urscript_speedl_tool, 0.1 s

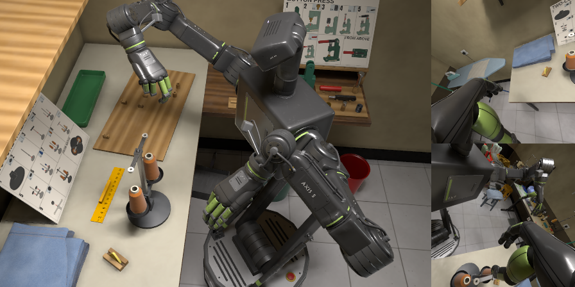R -152 801 889, -2 100 -3, 71 0 -71, 42, tips 15 18 125, 24 76 126, 7 75 125, -10 40 66, -21 39 59. L 49 864 547, 0 100 1, 89 -1 45, 96, tips 15 12 123, 21 -106 124, 4 -106 125, -13 -107 122, -28 -104 102. Base. Camera 1311, 2 75 66, 100 -2 0

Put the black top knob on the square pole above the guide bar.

speedl(in_tool([0.098, -0.082, -0.045, 0.01, -0.02, 0.74]), a=5) # right
rq_move(143) # right
set_thumb([0.000, 0.000, 0.000]) # right
set_index([0.000, 0.000, 0.000]) # right
set_middle([0.000, 0.000, 0.000]) # right
set_ring([0.000, 0.000, 0.000]) # right
set_little([0.000, 0.000, 0.000]) # right
speedl(in_tool([0.000, 0.000, 0.000, 0.00, 0.00, 0.00]), a=5) # left
rq_move(0) # left
set_thumb([0.000, 0.000, 0.000]) # left
set_index([0.000, 0.000, 0.000]) # left
set_middle([0.000, 0.000, 0.000]) # left
set_ring([0.000, 0.000, 0.000]) # left
set_little([0.000, 0.000, 0.000]) # left
set_base([0.000, 0.000, 0.00])
